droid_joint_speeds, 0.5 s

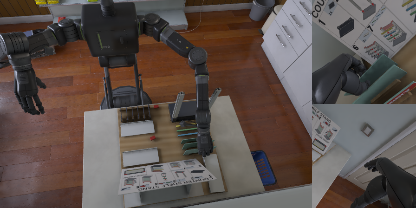R joints 104 53 -58 99 -102 104 -139, 472 -281 1278, 0 0 -100, 100 0 0, 96, tips 15 -12 123, 21 106 124, 4 106 125, -13 107 122, -28 104 102. L joints 88 42 -108 52 85 -36 9, 668 410 915, 3 18 -98, -99 12 0, 14, tips 15 -33 124, 21 -62 125, 4 -62 126, -13 -63 122, -27 -65 109. Torso joints 334. Base. Camera 930 76 1981, -47 11 -88, 15 99 4

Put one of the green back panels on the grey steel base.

[0.00, 0.00, 0.00, 0.00, 0.00, 0.00, 0.00, 0.00, 0.000, 0.000, 0.000, 0.000, 0.000, 0.000, 0.000, 0.000, 0.000, 0.000, 0.000, 0.000, 0.000, 0.000, 0.000, 0.00, 0.00, 0.00, 0.00, 0.00, 0.00, 0.00, 0.99, 0.000, -0.015, 0.001, 0.000, 0.014, 0.001, 0.000, 0.017, 0.002, 0.000, 0.015, 0.000, 0.000, 0.018, 0.000, 0.000, 0.000, 0.000, 0.000]
